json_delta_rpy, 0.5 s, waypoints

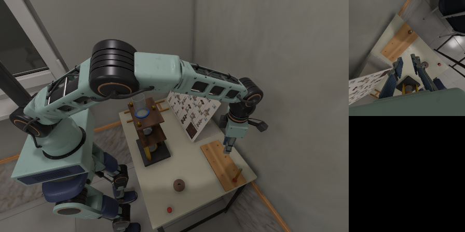R 634 -124 266, -1 1 -100, -39 -92 -1, 30. Base. Camera 364 -447 874, 12 66 -74, 97 -23 -4

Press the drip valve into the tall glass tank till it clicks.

{"arm": {"position": {"x": 55.5, "y": -64.6, "z": -58.1}, "rotation": {"roll": -0.5, "pitch": -0.9, "yaw": -6.5}}, "base": {"forward": -0.1, "left": 0.0, "turn_left": 0.0}}
